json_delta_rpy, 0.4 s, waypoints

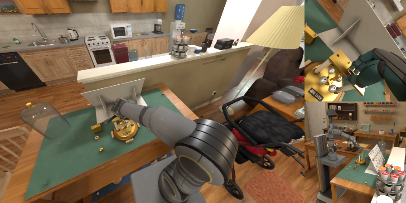R 438 155 185, 7 -4 -100, 99 9 7, 7, tips 13 30 104, 20 51 105, 6 50 105. Base. Camera 16 129 659, 68 -27 -68, -37 -93 0

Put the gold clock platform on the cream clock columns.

{"arm": {"position": {"x": -1.9, "y": 0.7, "z": -2.0}, "rotation": {"roll": 1.0, "pitch": -1.6, "yaw": 3.6}, "grip": 0.00, "thumb": {"thumb_x": 1.1, "thumb_y": 11.5, "thumb_z": -4.0}, "index": {"index_x": -0.5, "index_y": -5.6, "index_z": -2.0}, "middle": {"middle_x": -0.4, "middle_y": -5.8, "middle_z": -2.7}}, "base": {"forward": 0.0, "left": -0.3, "turn_left": 0.0}}
